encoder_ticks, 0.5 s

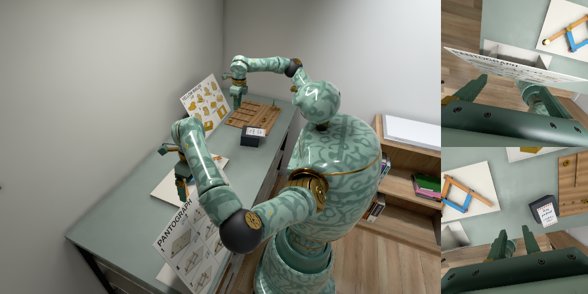R joints 133 44 -106 94 -106 118 8, 501 -243 317, 1 0 -100, 2 -100 0, 32. L joints 152 64 -117 108 163 -129 89, 417 343 345, 0 0 -100, 0 -100 0, 110. Torso joints 277. Base. Camera 111 793 937, 33 -71 -63, -90 -43 1
3566,2548,843,3123,839,3394,2134,32,3778,2771,719,3276,3907,577,3057,110,277,0,0,2048

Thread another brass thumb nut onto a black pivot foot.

3579,2577,827,3132,834,3399,2068,32,3778,2771,719,3277,3907,577,3058,110,277,0,0,2048
